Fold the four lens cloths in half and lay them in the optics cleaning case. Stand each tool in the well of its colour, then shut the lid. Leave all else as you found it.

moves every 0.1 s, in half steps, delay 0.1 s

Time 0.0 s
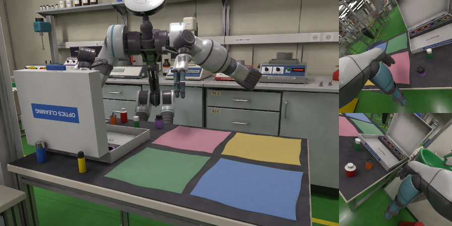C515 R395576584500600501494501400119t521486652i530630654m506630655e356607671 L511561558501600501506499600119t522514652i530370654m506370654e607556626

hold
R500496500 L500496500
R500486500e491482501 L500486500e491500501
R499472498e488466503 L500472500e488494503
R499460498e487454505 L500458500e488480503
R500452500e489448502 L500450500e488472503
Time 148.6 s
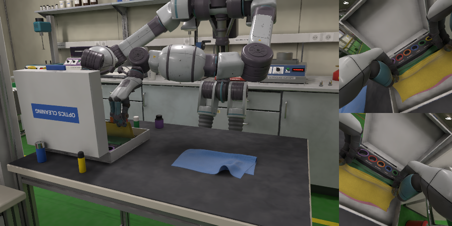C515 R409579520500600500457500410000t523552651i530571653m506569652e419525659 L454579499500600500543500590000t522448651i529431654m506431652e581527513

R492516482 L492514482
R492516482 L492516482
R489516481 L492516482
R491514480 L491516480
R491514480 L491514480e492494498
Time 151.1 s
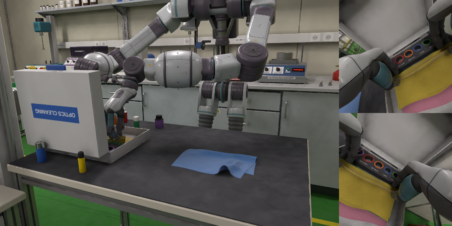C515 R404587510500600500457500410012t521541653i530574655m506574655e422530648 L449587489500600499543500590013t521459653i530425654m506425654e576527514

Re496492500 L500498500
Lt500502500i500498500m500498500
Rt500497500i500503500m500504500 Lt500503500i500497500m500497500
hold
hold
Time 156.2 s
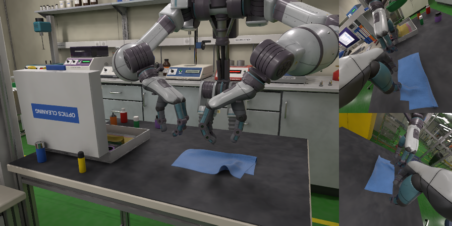C515 R500575460499600500575500434040t521528653i530588655m506588655e449530583 L539575439500600500598500480040t521472653i530412654m506412654e650503499

R523516477500482500500i500499500m500499500 L506516487499516498500
R522520475500482500500 L504520486500516500500
R521526476500482500500 L502524487500516500500
R516530476500484500500 L503528489499514498500e471502494
R515532477500486500500 L501526490499512498500
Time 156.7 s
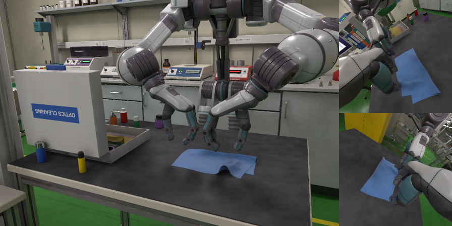C515 R505580454500600500585500447039t521528653i530587655m506588655e457528574 L540579436499600500594501467040t521472653i530412654m506412654e643506498

R514528480500488500500 L501524490500510500500
R512528486500490500500t500501500 L500524493500508500500
R508520490500492500500 L500518496499506498500
R507510491m500502500 L498508497499504498500
L496504500
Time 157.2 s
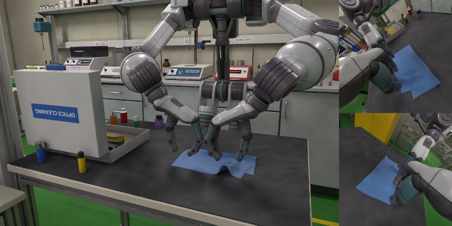C515 R508588450501600500590499457037t521529653i530587655m506585654e465527567 L541586433500600500591500458039t521472653i530412654m506414654e636507498

R503500498499498503500m500503500 Lm500497500
Rm500504500 Lm500496501
Rm500505500 Lm500495501
R502498499
R497498502m500506501 L495502503m500495500
R490498506 L495506503m499494500
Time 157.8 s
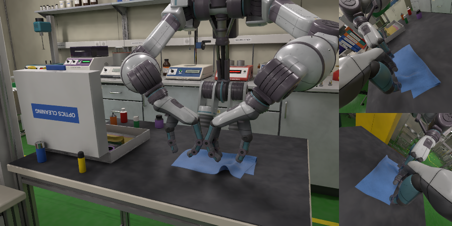C515 R508588449500600500590500457037t521529653i530587655m506585654e466527566 L541587433500600500591500458039t521472653i530412654m506414654e636508498

R486498508m499505501 L495512503
R483498507 L497516502
R489500504 L498516501
R494502501m500498500 L500518500m501501500
R497504499m501497500 L501520502m501500500
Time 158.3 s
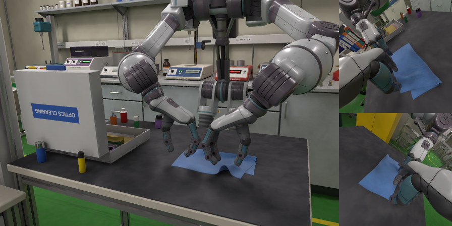C515 R505588451500600500591500458040t521529653i530587655m505591655e464527568 L540590433500600500591500458042t521472653i530412654m505408654e634509498

R499506498e496496498 L501520502t500496500i500502500m501502500
R500508500m500498500 L498520501t500500501i500501500
R498508501 L496518500t500501500i500499500m500501500
R498506501 L497512502t500501500i500499500m500503500
R499504498 L498506501
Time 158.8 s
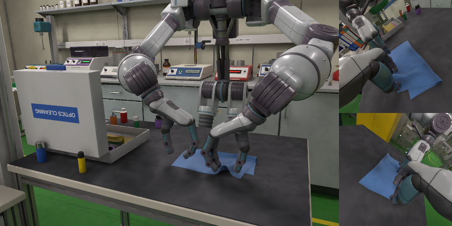C515 R505590451500600500591500457038t521529653i530587655m506588655e463527568 L540595434500600500591500458040t521471653i530413654m506410654e632511499

L502504499i500501500
hold
hold
Lt500499500i500501500m500501500
Lt500498500i500501500
Lt501493499i500504499m500502499
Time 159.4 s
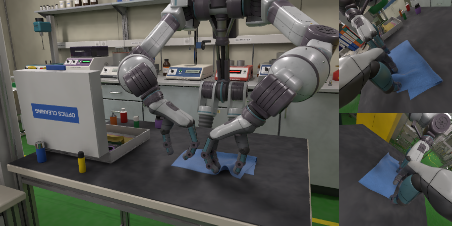C515 R505590451500600500591500457038t521529653i530587655m505587655e464527568 L540596434500600500591500458037t521471653i530413654m506413654e632512499

Lt500498500i500502500m500503500
Lt500496500i500502500m500502500
Lt501490498i500506499m500504499
Lt502481495i500512497m500506498
Lt501481495i500513497m500507498
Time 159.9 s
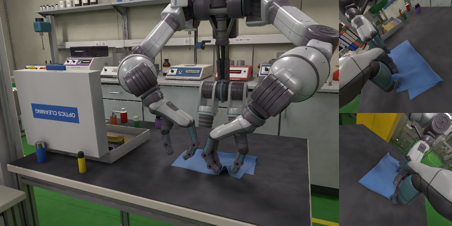C515 R505590451500600500591500457038t521529653i530587655m505587655e464527568 L540596434500600500591500458022t522461652i530419653m506417653e632512499

Lt501486496i500510498m500506499
Lt500492498i500506499m500505500
Lt500493498i500506499m500505500
hold
Li500508498m500504499
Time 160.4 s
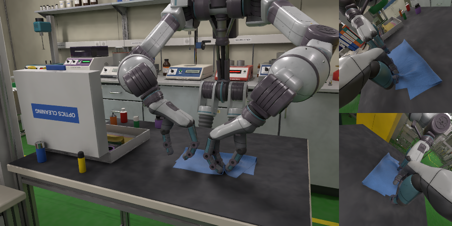C515 R505590451500600500591500457038t521529653i530587655m505587655e464527568 L540596434500600500591500458001t523448649i530428652m506425653e632512499

Lt500493498m500504499
Lt500490497i499509497m500505499
Lt501487496i499511497m500505499
L500502500i499512496m500505498
Lt501485494i500513495m500506498
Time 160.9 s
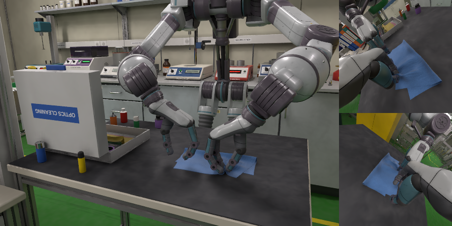C515 R505590451500600500591500457038t521529653i530587655m505587655e464527568 L540596434500600500591500458000t523448650i529428653m506428653e632512499

Li500514495
hold
Lt501484494
Lm500506498
Li500515495
Lt501483494
Lm501506497
Lt501482493i499515494m501507497
Li499516494
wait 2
R502500499 L500500500502500503500
